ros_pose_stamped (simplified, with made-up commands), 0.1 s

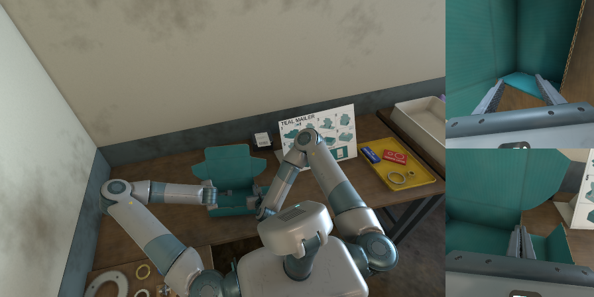R 567 -25 61, 88 -5 -48, -7 -100 -1, 2. L 576 205 76, 59 2 -81, -80 -5 -59, 79. Base. Camera -151 153 1101, 71 -5 -71, -17 -98 -11
right_pose: {position: {x: 0.5672, y: -0.0247, z: 0.0605}, orientation: {x: 0.859, y: -0.031, z: 0.511, w: 0.011}}
right_gripper: {position: 0.0019}
left_pose: {position: {x: 0.5756, y: 0.2054, z: 0.0762}, orientation: {x: -0.689, y: 0.654, z: -0.221, w: 0.220}}
left_gripper: {position: 0.0793}
base: {forward: 0.0000, left: 0.0000, turn_left: 0.000}

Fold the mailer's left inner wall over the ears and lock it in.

right_pose: {position: {x: 0.5699, y: -0.0276, z: 0.0528}, orientation: {x: 0.857, y: -0.035, z: 0.515, w: 0.020}}
right_gripper: {position: 0.0004}
left_pose: {position: {x: 0.5764, y: 0.2113, z: 0.0713}, orientation: {x: -0.679, y: 0.667, z: -0.216, w: 0.218}}
left_gripper: {position: 0.0752}
base: {forward: -0.0002, left: 0.0001, turn_left: 0.000}
